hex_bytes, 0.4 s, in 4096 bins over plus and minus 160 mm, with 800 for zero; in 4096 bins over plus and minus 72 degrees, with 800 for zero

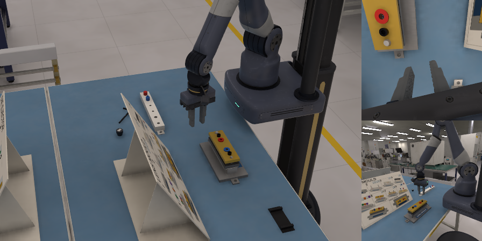R 66 1010 1414, 0 100 -1, -86 0 -51, 30. Base. Camera 1910, 1 58 81, 100 -1 0

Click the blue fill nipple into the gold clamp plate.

36287582D8057F9836BA2800800800
